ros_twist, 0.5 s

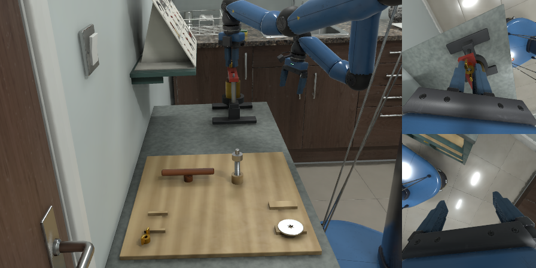R 307 -412 851, 15 1 -99, 72 -69 10, 94. L 548 -247 997, 0 0 -100, -93 37 0, 20. Base. Camera 340 1360 1408, 19 -89 -40, -98 -19 -4

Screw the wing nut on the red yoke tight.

right_twist: {linear: {x: 0.000, y: 0.000, z: 0.000}, angular: {x: 0.00, y: 0.00, z: 0.00}}
right_gripper: {position: 0.094}
left_twist: {linear: {x: -0.002, y: 0.000, z: 0.000}, angular: {x: 0.00, y: 0.00, z: -2.06}}
left_gripper: {position: 0.011}
cmd_vel: {linear: {x: 0.000, y: 0.000}, angular: {z: 0.000}}
